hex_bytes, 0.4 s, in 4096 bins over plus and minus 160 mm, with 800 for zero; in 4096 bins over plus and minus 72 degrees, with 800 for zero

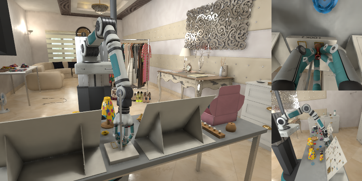R -66 453 726, -4 98 -19, 85 -6 -52, 20, tips 0 -16 146, 23 -3 145, 12 15 147, -11 16 146, -12 -4 146. Base. Camera 493, 0 24 97, 100 -1 0

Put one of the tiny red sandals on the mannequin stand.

800800800800800800C7C80079680C81D7E381782E8448127DD83081479F7E3810800800800
